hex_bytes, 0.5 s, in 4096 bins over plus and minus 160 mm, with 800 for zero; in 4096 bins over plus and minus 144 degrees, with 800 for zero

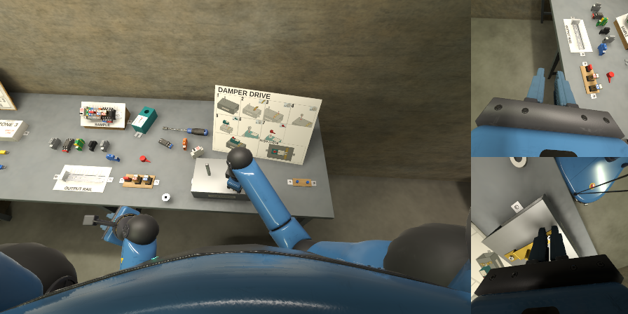R 12 784 303, 0 100 0, -42 0 -91, 10. L -386 676 147, -73 64 22, 30 0 95, 22. Base. Camera 881, 0 87 49, 100 0 0

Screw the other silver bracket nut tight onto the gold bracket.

7CB85A802801801B91FFF800800800800800800C53800800800
